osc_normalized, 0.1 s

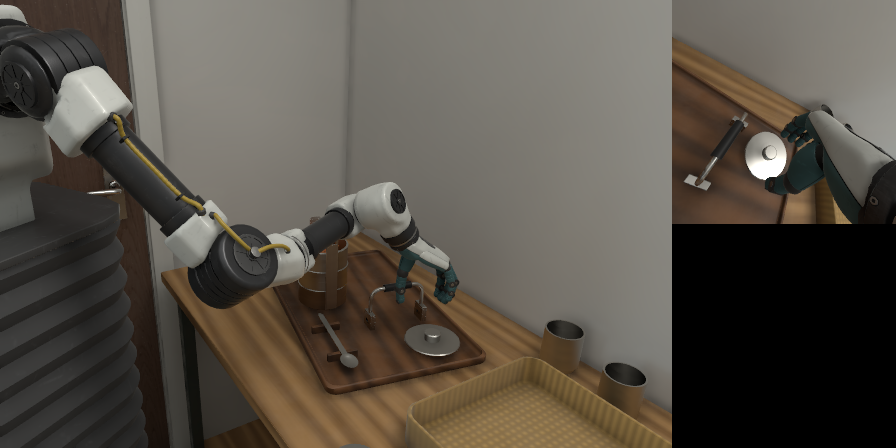R 452 -560 916, -2 1 -100, 69 -72 -2, 66, tips 15 4 125, 21 85 126, 4 85 125, -13 83 122, -28 82 109. Base. Camera -469 -818 1434, 84 41 -37, 45 -89 2

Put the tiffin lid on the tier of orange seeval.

[0.010, -0.031, -0.076, -0.009, -0.003, 0.016, -0.10, 0.000, 0.023, 0.000, 0.000, 0.024, 0.000, 0.000, 0.015, 0.000, 0.000, -0.019, 0.000, 0.000, 0.000, 0.000, 0.000, 0.000, 0.000]
